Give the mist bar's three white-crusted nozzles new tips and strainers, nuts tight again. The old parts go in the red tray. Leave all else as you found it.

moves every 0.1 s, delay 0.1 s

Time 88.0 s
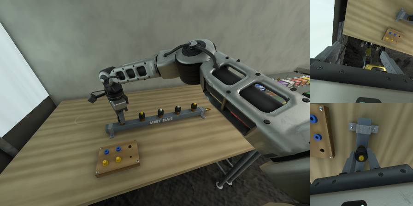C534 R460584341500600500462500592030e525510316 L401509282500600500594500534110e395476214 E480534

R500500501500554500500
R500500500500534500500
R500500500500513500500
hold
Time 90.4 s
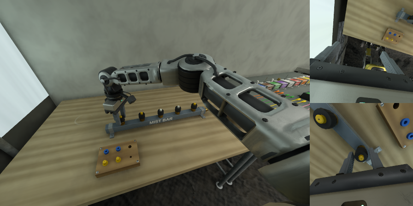C534 R460584341500600500499500400040e527519319 L401509282500600500594500534110e395476214 E480534

R500500500500443500500
R500500500500443500500
R500500500500443500500e501500500
R500500500500442500500
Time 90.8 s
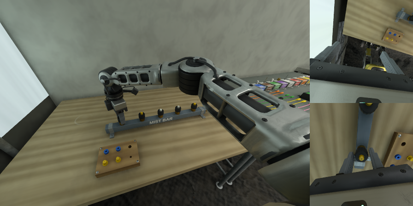C534 R460584341500600500573500432040e528520319 L401509282500600500594500534110e395476214 E480534

R500500500500442500500
R500500500500443500500
R500500500500443500500
R500500500500443500500
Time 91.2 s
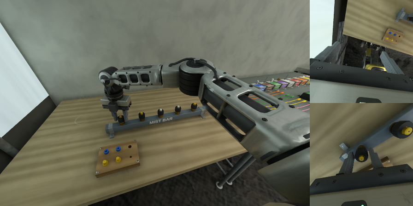C534 R460584342500600500600500509040e528521319 L401508282500600500594500534110e395476214 E480534

R500500500500442500500
R500500500500442500500
R500500500500447500500
R500500500500466499500
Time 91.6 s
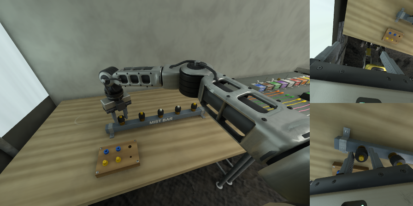C534 R460584342499600500562500579040e529523320 L401508282500600500594500534110e395476214 E480534

R500500500500491499480
R500500500500521500500
R500500500500544500500
R500500500500555500500e500494499
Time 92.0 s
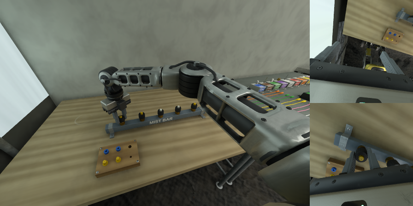C534 R460584342500600500576500565030e528523319 L401508282500600500594500534110e395476214 E480534

R500500500500558500500
R500500500500558500500
R500500500500557500500
R500500500500557500500
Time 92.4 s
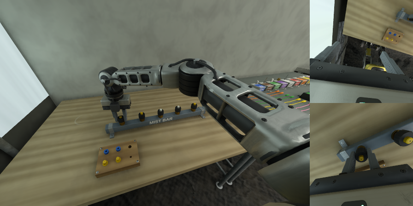C534 R460584342500600500599500487030e528521319 L401509282500600500594500534110e395476214 E480534

R499500500500558500500
R499500500500558500500
R499500500500557500500
R499500500500557500500e499492498
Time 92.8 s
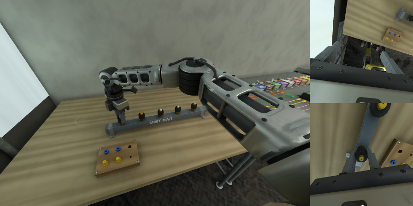C534 R460584342500600500556500417030e528520319 L401509282500600500594500534110e394476214 E480534

R499500500500557500500
R499500500500558500500
R499500500500558500500
R499500500500557500500
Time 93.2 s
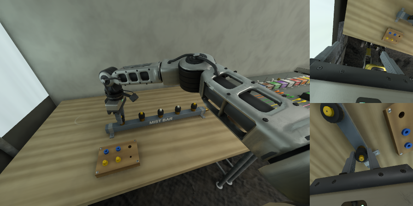C534 R460584341500600500476500403030e527517318 L401508282500600500594500534110e395476214 E480534

R499500500500557500500
R499500501500558500500
R499500501500558500500
R499500501500557500500
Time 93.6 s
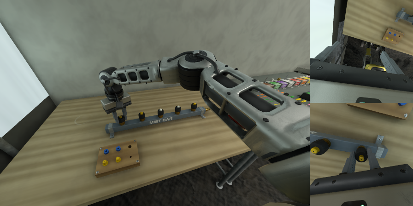C534 R460584341500600500412500453030e527516318 L401508282500600500594500534110e395476214 E480534

R499500501500557500500
R499500501500558500500
R499500501500558500500
R500500501500557500500e496491497
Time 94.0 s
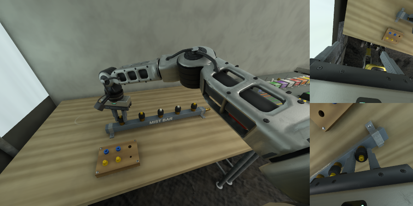C534 R460584341500600500406500534030e526514317 L401508282500600500594500534110e395476214 E480534

R500500501500557500500
R500500501500558500500
R500500501500558500500
R500500501500557500500
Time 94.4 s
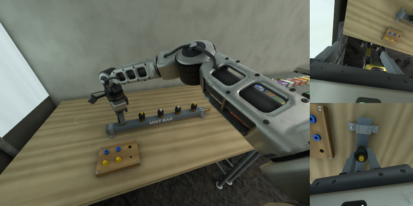C534 R460584341500600500462500593030e525511316 L401509282500600500594500534110e394476214 E480534

R500500500500553500500
R500500500500534500500
R500500500500514500500
hold
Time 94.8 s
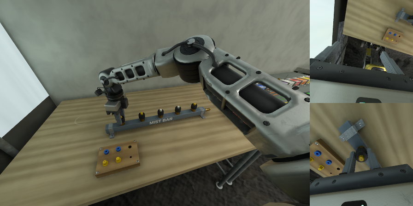C534 R460584341500600500512500599030e524509315 L401509282500600500594500534110e394476214 E480534

hold
R500500500500498500510
R500500500500493500500
R500500500500477500500
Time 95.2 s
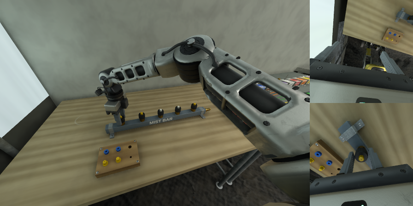C534 R460584341500600500509500600040e524509315 L401509282500600500594500534110e394476214 E480534

R500500500500461500500
R500500500500451500500
R500500500500448500500
R500501500500447500500
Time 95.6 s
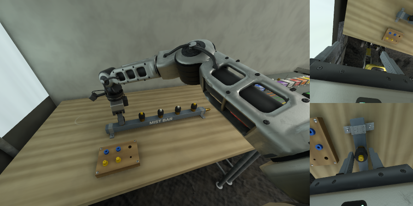C534 R460584341500600500447500584040e525512316 L401509282500600500594500534110e394476214 E480534

R500500500500447500500
R500500500500447500500
R500500500500447500500
R500500500500447500500
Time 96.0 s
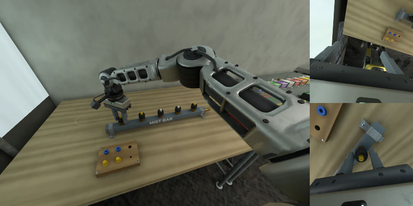C534 R460584341500600500403500523040e526515317 L401509282500600500594500534110e394476214 E480534

R500500500500447500500
R500500500500447500500e501501500
R500500501500447500500
R500500500500447500500
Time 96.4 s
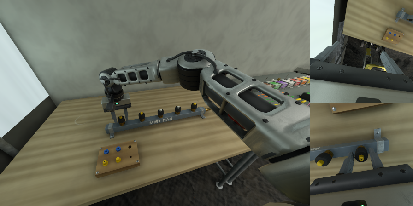C534 R460584342500600500414500448040e527516318 L401509282500600500594500534110e395476214 E480534

R500500500500447500500
R500500500500447500500
R500500500500447500500
R500500500500446500500
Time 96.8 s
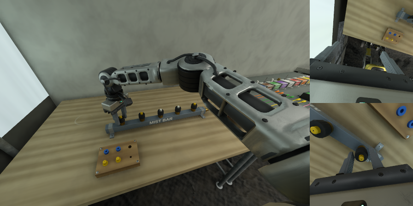C534 R460584341500600500475500403040e527518318 L401509282500600500594500534110e395476214 E480534

R500500500500450500500
R500501500500468500500
R500501500500492500480
R500500500500519501500
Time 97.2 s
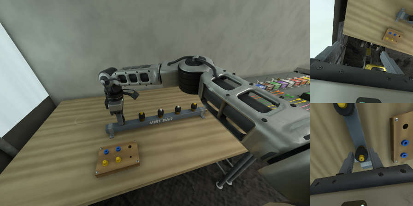C534 R460584341500600500521500402030e527520319 L401509282500600500594500534110e395476214 E480534

R500500500500540501500
R500500500500550500500
R500500500500552500500
R500500500500552500500e498492498
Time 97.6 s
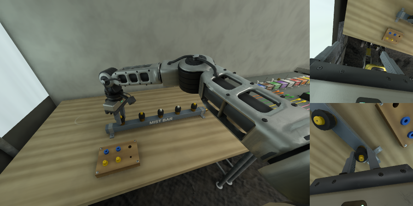C534 R460584341500600500457500410030e527518319 L401509282500600500594500534110e395476214 E480534

R500500500500552500500
R500500500500552500500
R500500500500552500500
R500500500500552500500
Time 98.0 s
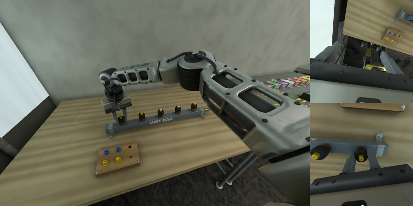C534 R460585342500600500407500464030e527516318 L401509282500600500594500534110e394476214 E480534

R500500500500551500500
R500500500500545500500
R500500500500539500500
R499500500500537500500
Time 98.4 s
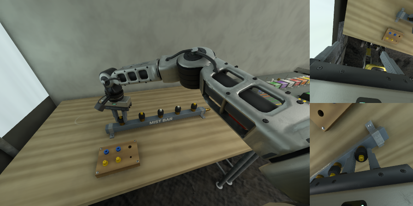C534 R460585341500600500403500526031e526514317 L401509282500600500594500534110e394476214 E480534

R499500500500535500500
R499500500500523500500
hold
hold
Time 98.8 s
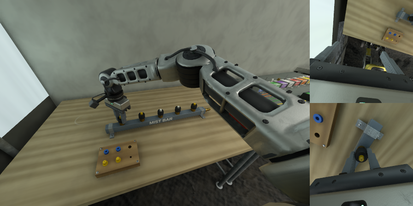C534 R460585341500600500417500556030e526513317 L401509282500600500594500534110e394476214 E480534

hold
R500500500500520500500
R500500500500536500500
R500500501500530500500
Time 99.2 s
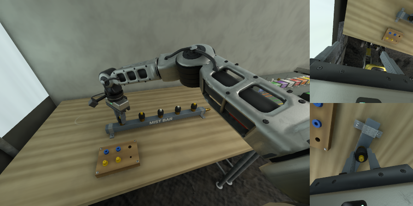C534 R460585341500600500432500574032e525513317 L401509282500600500594500534110e394476214 E480534

hold
hold
hold
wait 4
R500500501500521500500
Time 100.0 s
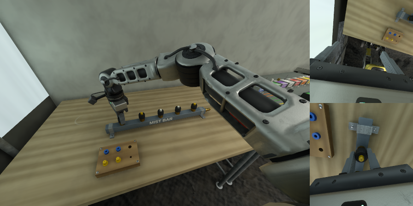C534 R460585341500600500441500580031e525513317 L401509282500600500594500534110e394476214 E480534

R500500501500537500500e497494497
R499500500500529500500
hold
hold
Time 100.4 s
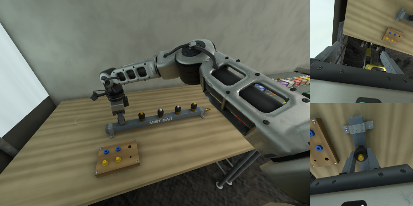C534 R460584342500600500470500596030e525511316 L401509282500600500594500534110e394476214 E480534

hold
R500500500500500500500
hold
hold
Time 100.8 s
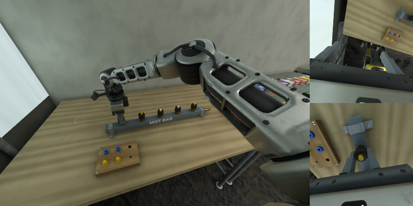C534 R461584342500600500471500596030e525510316 L401509282500600500594500534110e395476214 E480534

hold
R499500500500499500518
hold
hold
hold
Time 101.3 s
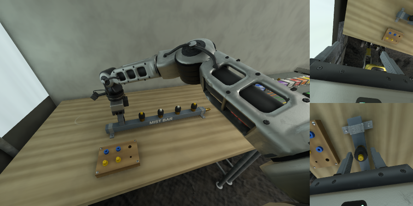C534 R460584342500600500470500596048e525511316 L401509282500600500594500534110e395476214 E480534

R500497500500502500500
R499489500500505500500
R498480500500506501500
R498474500500507501500
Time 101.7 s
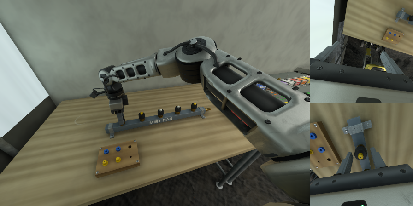C534 R460580342500600500476500597048e525508315 L401509282500600500594500534110e395476214 E480534

R504473501500508500500
R516477505500509499500
R529484508500511500500
R541493511500512500500
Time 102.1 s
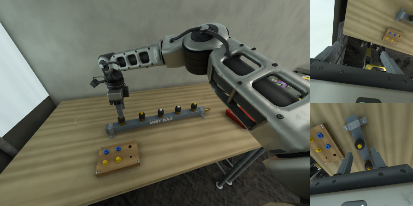C534 R466571343500600500489500599048e531502315 L401509282500600500594500534110e395476214 E480534

R547500513500512500500
R549503514499511500500
R549503514499511500500
R549503514500512500500
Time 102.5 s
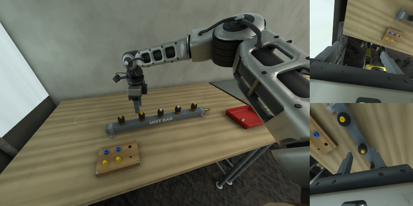C534 R486571349499600500506500600048e549499317 L401509282500600500594500534110e395476214 E480534

R547503513500512499500
R545502512500511499500
R537503510500509500500
R525508507500507500500
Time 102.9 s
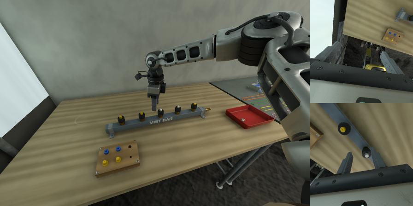C534 R505572354499600500522500597048e564499316 L401509282500600500594500534110e395476214 E480534

R512509504500505499500
R504506501
R501502500500501500500
R500500500
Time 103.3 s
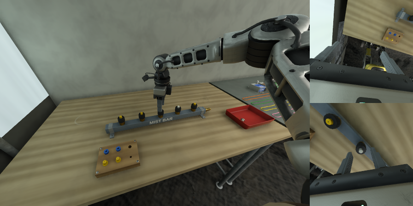C534 R508575355500600500527500596048e566500316 L401509282500600500594500534110e395476214 E480534

hold
hold
hold
R499500499
hold
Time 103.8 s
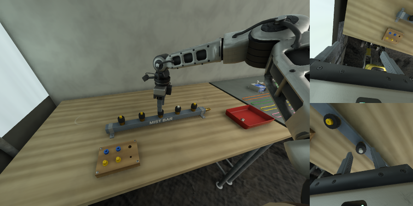C534 R508575355500600500527500596048e566500316 L401509282500600500594500534110e395476214 E480534

hold
hold
R500509500
R501517500
R501521500
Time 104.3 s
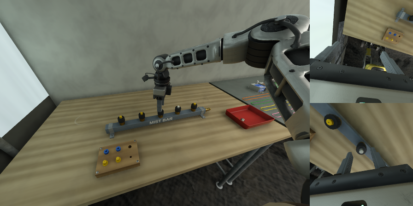C534 R508577355500600500527500596048e565502317 L401509282500600500594500534110e395476214 E480534

R500518500
R500512499
R500506500
hold
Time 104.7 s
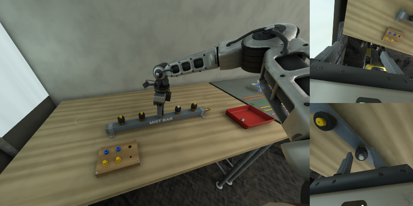C534 R508583355500600500527500596048e565504318 L401509282500600500594500534110e395476214 E480534

hold
R500500500500500500473
hold
hold
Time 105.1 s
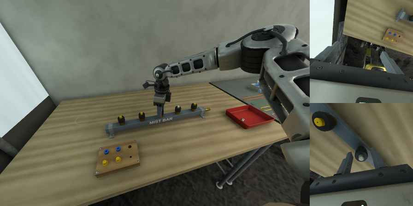C534 R508584355500600500527500596031e565504318 L401509282500600500594500534110e395476214 E480534

hold
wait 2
R500500500500477500500e501500500
R500500500500453500500
R500500500500443500500
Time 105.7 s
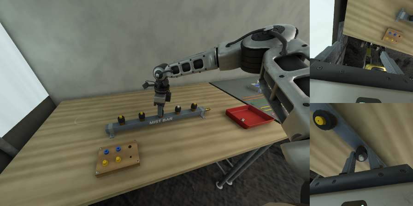C534 R508584355500600500505500600031e565505318 L401509282500600500594500534110e395476214 E480534

R500500500500443500500
R500500500500443500500
R500500500500442500500
R500500500500442500500
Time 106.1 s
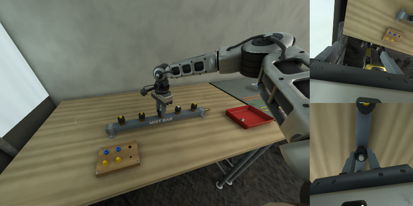C534 R508584355500600500429500571031e567509319 L401509282500600500594500534110e394476214 E480534

R500500500500443500500e502503500
R500500500500443500500
R500500500500443500500
R500500500500442500500
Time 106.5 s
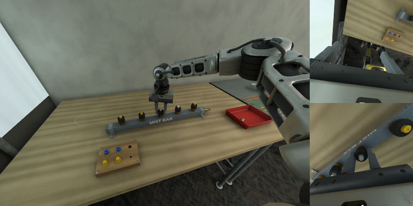C534 R508584355500600500400500495031e568511319 L401509282500600500594500534110e395476214 E480534

R500500500500442500500
R500500500500443500500
R500500500500443500500e502503500
R500500500500442500500
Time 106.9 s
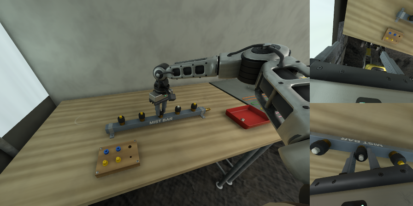C534 R508584355500600500437500423031e569513319 L401509282500600500594500534110e395476214 E480534

R500500500500442500500
R500500500500443500500
R500500500500443500500
R500500500500443500500e501502500
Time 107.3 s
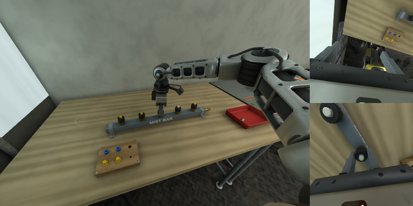C534 R508584355500600500515500401031e570516320 L401509282500600500594500534110e395476214 E480534

R500500500500442500500
R500500500500442500500
R500500500500443500500
R500500500500443500500
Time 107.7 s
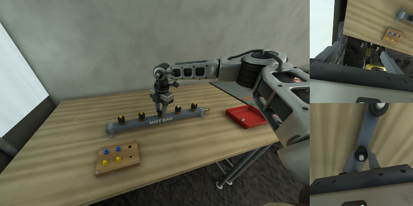C534 R508583355500600500584500445031e570517320 L401508282500600500594500534110e395476214 E480534

R500500500500442500500e501501500
R500500500500442500500
R500500500500443500500
R500500500500443500500
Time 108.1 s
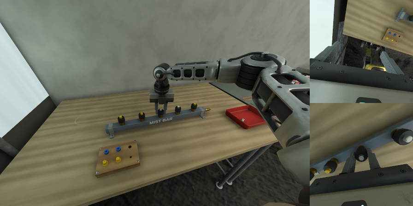C534 R508584355500600500597500525031e571519320 L401509282500600500594500534110e395476214 E480534

R500500500500446500500
R500500500500466500500
R500500500500487500500
hold
